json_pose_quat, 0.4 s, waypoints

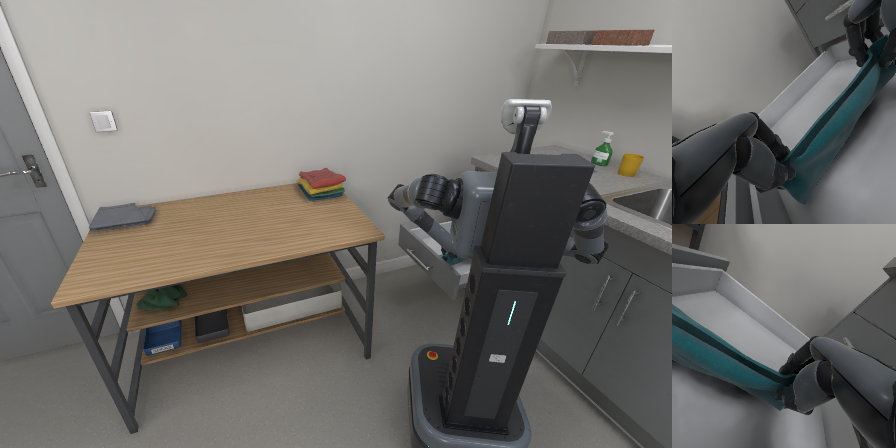R 617 -172 568, 17 7 -98, 90 39 19, 3, tips 15 40 123, 25 58 125, 6 62 124, -13 49 119. L 515 29 564, 18 4 -98, -96 -21 -19, 2, tips 17 -35 124, 24 -53 126, 6 -55 125, -13 -50 122. Base. Camera -970 396 1515, 87 12 -48, 13 -99 -1
{"right": {"position": [0.617, -0.172, 0.568], "rotation": [0.052, 0.546, 0.832, 0.077], "gripper": 0.003, "thumb": [0.015, 0.040, 0.123], "index": [0.025, 0.058, 0.125], "middle": [0.006, 0.062, 0.124], "ring": [-0.013, 0.049, 0.119]}, "left": {"position": [0.515, 0.029, 0.564], "rotation": [0.071, -0.776, 0.623, -0.060], "gripper": 0.002, "thumb": [0.017, -0.035, 0.124], "index": [0.024, -0.053, 0.126], "middle": [0.006, -0.055, 0.125], "ring": [-0.013, -0.050, 0.122]}, "base": [0.000, 0.000, 0.000]}

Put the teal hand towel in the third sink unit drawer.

{"right": {"position": [0.595, -0.185, 0.535], "rotation": [0.045, 0.547, 0.833, 0.061], "gripper": 0.000, "thumb": [0.022, 0.078, 0.100], "index": [0.023, 0.035, 0.114], "middle": [0.006, 0.050, 0.119]}, "left": {"position": [0.492, 0.018, 0.531], "rotation": [0.058, -0.779, 0.623, -0.046], "gripper": 0.000, "thumb": [0.024, -0.078, 0.100], "index": [0.022, -0.024, 0.111], "middle": [0.006, -0.041, 0.118], "ring": [-0.013, -0.048, 0.121]}}
